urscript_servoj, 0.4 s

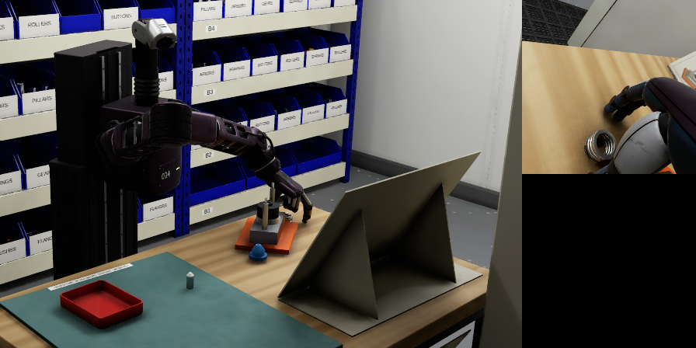R joints 122 36 -120 123 67 -57 82, 475 -54 14, 0 0 -100, 97 25 0, 68, tips 12 -2 105, 20 79 105, 6 80 105, -8 34 52, -19 34 46. Torso joints 502. Base. Camera 1176 -1876 759, -37 87 -31, 91 40 4
servoj([2.1252, 0.6293, -2.0960, 2.1504, 1.1698, -0.9896, 1.4256])
rq_move(38)
set_thumb([0.012, -0.002, 0.105])
set_index([0.020, 0.079, 0.105])
set_middle([0.006, 0.080, 0.105])
set_ring([-0.008, 0.034, 0.052])
set_little([-0.019, 0.034, 0.046])
set_torso([0.502])
set_base([0.000, 0.000, 0.0000])

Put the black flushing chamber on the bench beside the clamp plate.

servoj([2.1453, 0.6324, -2.0863, 2.1460, 1.2036, -0.9942, 1.4038])
set_thumb([0.012, -0.001, 0.105])
set_index([0.020, 0.080, 0.105])
set_middle([0.005, 0.080, 0.105])
set_ring([-0.008, 0.034, 0.055])
set_little([-0.018, 0.032, 0.049])
set_base([0.000, 0.000, 0.0001])
